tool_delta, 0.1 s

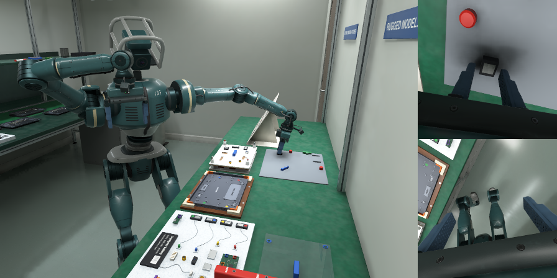R -278 271 978, 0 100 0, -88 0 -48, 110. L 398 586 1538, -21 98 4, -19 0 -98, 39. Base. Camera 616, 0 32 95, 100 0 0

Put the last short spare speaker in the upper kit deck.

L501500505
